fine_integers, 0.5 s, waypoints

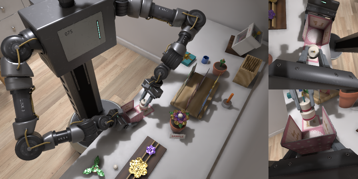R 390 34 816, 9 82 -57, 99 -11 0, 91. L 401 131 883, -5 -50 -86, -99 11 0, 32. Camera 823 -320 1806, -45 40 -80, 67 74 0
38968,3387,81567,-17429,-15628,-9165,9098,40113,13069,88269,18084,-20154,4918,3243

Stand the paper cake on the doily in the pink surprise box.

38946,3384,81571,-17425,-15633,-9163,8900,40040,12164,87385,18074,-20159,4939,3078
